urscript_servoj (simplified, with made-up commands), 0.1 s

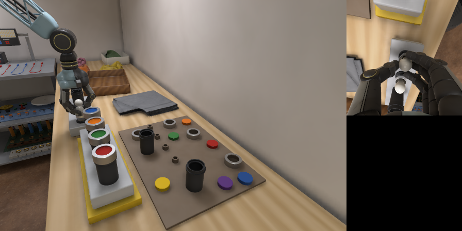R joints -36 53 -54 123 -112 -43 -15, 595 -70 907, 1 0 -100, -65 76 -1, 27, tips 0 -23 176, 30 12 175, 0 27 179, -30 12 175. Torso joints 583. Camera -123 -554 1279, 88 9 -46, 11 -99 2
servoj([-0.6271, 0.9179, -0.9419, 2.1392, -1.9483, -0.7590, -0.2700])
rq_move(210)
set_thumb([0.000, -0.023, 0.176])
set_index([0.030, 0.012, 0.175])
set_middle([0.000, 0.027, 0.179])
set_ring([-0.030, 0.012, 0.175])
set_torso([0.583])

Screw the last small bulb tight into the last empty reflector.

servoj([-0.6599, 0.9514, -0.9913, 2.1546, -1.9002, -0.8067, 0.0907])
rq_move(235)
set_thumb([0.000, -0.004, 0.168])
set_middle([0.000, 0.012, 0.175])
set_ring([-0.030, 0.011, 0.175])
